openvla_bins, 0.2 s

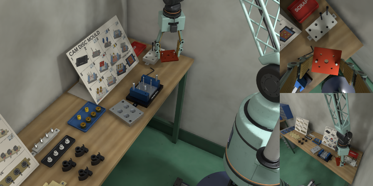R 154 -218 1707, -1 72 69, 98 -12 14, 95. Camera 1122, 1 -73 -68

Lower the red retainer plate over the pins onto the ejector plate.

106 139 94 128 150 147 124
